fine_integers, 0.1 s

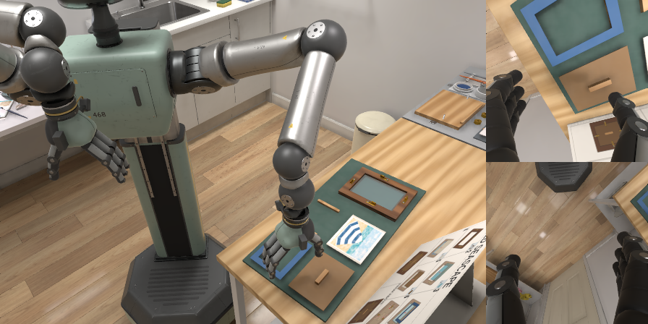R 412 0 400, 0 0 -100, 0 100 0, 126, tips 0 -75 145, 23 74 147, 0 74 147, -23 74 147. L 455 443 111, 1 0 -100, -26 97 0, 117, tips 0 68 145, 23 -67 147, 0 -67 147, -23 -66 147. Base. Camera 1031 342 904, -78 -1 -63, 3 100 -6
41166,-13,40002,-13,-31384,-23,12610,0,-7531,14509,2303,7364,14674,0,7364,14674,-2303,7364,14674,45465,44253,11055,-4060,31067,41,11690,0,6796,14496,2303,-6663,14696,0,-6664,14681,-2303,-6640,14682,0,0,0

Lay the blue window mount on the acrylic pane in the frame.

41057,249,40039,-12,-31388,28,12610,0,-7528,14510,2303,7360,14675,0,7360,14675,-2303,7360,14675,45385,44453,11000,-4057,31049,-22,11711,0,6786,14433,2303,-6685,14627,0,-6706,14672,-2303,-6680,14672,4,82,12
